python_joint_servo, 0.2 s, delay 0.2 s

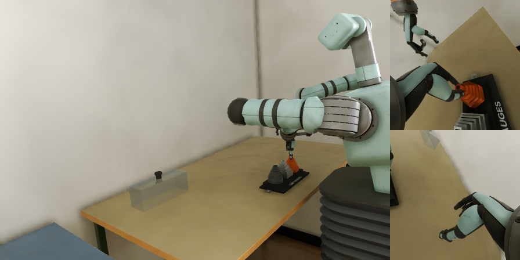R joints 71 95 -64 121 93 -50 38, 499 -291 148, 0 0 -100, 89 46 0, 41, tips 13 3 104, 13 75 105, 5 37 62. L joints 102 27 -90 110 67 -58 77, 400 -132 90, 1 -2 -100, -50 87 -2, 5, tips 13 -27 105, 13 -51 106, 6 -37 53. Torso joints 177. Base. Camera -160 1089 507, 66 -73 -20, -75 -66 -8
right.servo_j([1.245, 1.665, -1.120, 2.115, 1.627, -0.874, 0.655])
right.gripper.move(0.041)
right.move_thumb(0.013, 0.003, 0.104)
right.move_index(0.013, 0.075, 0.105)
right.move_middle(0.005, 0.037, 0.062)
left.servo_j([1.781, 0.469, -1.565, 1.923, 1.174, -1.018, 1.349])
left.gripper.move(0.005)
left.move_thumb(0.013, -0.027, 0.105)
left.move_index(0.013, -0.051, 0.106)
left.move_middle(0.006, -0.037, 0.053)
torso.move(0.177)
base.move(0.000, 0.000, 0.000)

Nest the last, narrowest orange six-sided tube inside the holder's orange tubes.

right.gripper.move(0.040)
right.move_thumb(0.012, 0.003, 0.104)
left.servo_j([1.779, 0.470, -1.566, 1.923, 1.173, -1.017, 1.347])
left.gripper.move(0.009)
left.move_thumb(0.013, -0.023, 0.105)
left.move_index(0.013, -0.054, 0.106)
